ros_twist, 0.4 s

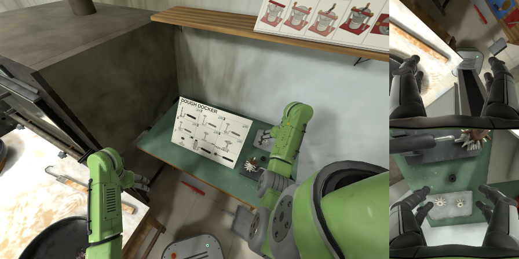R 440 -519 152, 6 -3 -100, 74 67 2, 92, tips 18 -54 146, 18 55 147, -18 54 146, -18 -54 146. L 394 200 129, 0 0 -100, 0 -100 0, 126, tips 18 74 147, 18 -74 147, -18 -74 147, -18 74 147. Base. Camera 107 -20 810, 62 -15 -77, -24 -97 0

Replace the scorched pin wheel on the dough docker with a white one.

right_twist: {linear: {x: -0.061, y: 0.191, z: 0.040}, angular: {x: 0.05, y: 0.09, z: -0.40}}
right_gripper: {position: 0.092}
right_thumb: {thumb_x: 0.000, thumb_y: 0.000, thumb_z: 0.000}
right_index: {index_x: 0.000, index_y: 0.000, index_z: 0.000}
right_middle: {middle_x: 0.000, middle_y: 0.000, middle_z: 0.000}
right_ring: {ring_x: 0.000, ring_y: 0.000, ring_z: 0.000}
left_twist: {linear: {x: 0.000, y: 0.001, z: 0.000}, angular: {x: 0.00, y: 0.00, z: 0.00}}
left_gripper: {position: 0.126}
left_thumb: {thumb_x: 0.000, thumb_y: 0.000, thumb_z: 0.000}
left_index: {index_x: 0.000, index_y: 0.000, index_z: 0.000}
left_middle: {middle_x: 0.000, middle_y: 0.000, middle_z: 0.000}
left_ring: {ring_x: 0.000, ring_y: 0.000, ring_z: 0.000}
cmd_vel: {linear: {x: 0.000, y: 0.000}, angular: {z: 0.000}}
